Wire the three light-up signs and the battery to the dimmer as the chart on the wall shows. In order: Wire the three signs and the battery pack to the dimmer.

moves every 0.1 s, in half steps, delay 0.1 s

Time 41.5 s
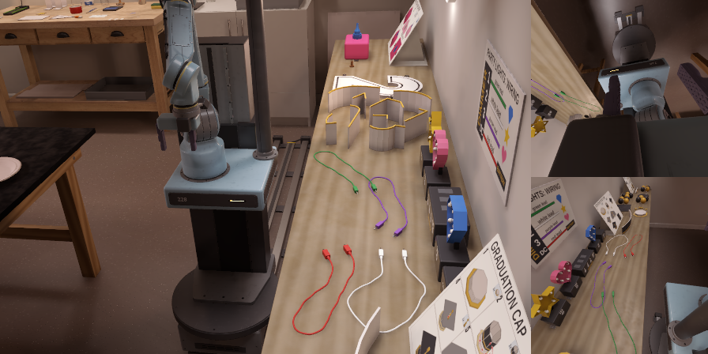C529 R444654569500600499401500516072e438565641

hold
B500500503
B502500510
B503500520
B505500531
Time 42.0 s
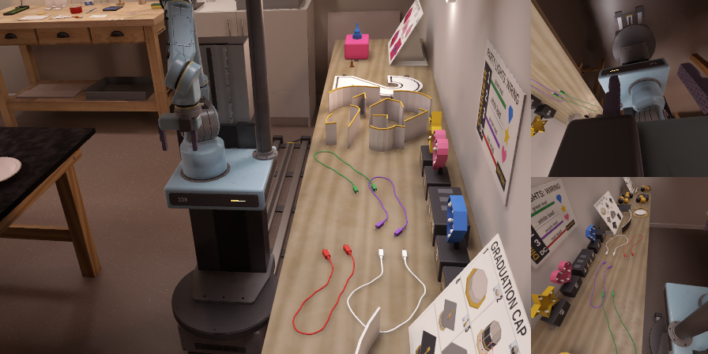C529 R446654569500600499401500514072e438565641

B506500540
B508499550
B510499558
B511499564
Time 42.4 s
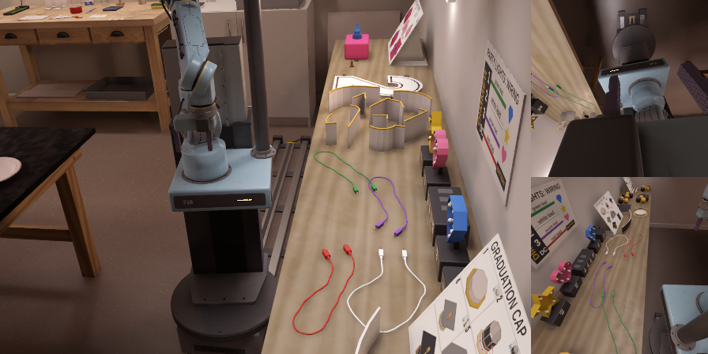C529 R457654567500600499400500501072e440565638

B511498569
B512497575
B513496578
B513495581
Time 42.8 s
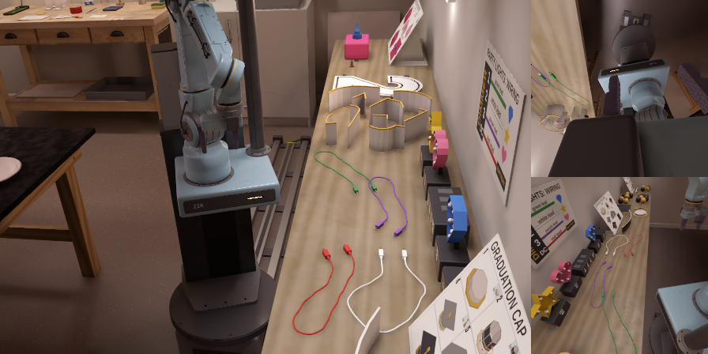C529 R475654568500600499402500480072e443565633

B513494581
B512494580
B512493577
B510493575
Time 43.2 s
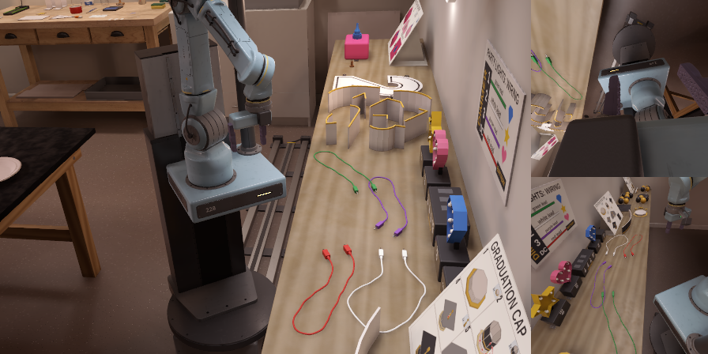C529 R493654572500600499410500457072e446565628

B509493570
B508494564
B507494556
B505494549
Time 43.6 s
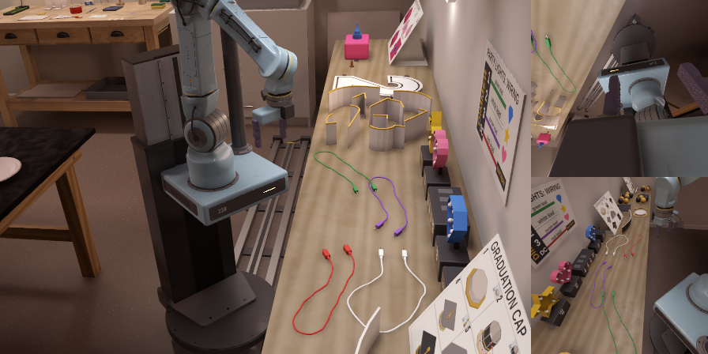C529 R506654580501600500420500439072e449565625

B504495539
B503497529
B502498520
B500499510
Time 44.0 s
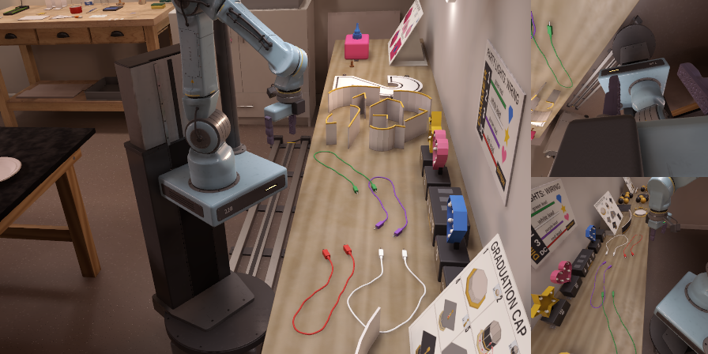C529 R512654586501600500428500431072e450565624

hold
hold
hold
hold
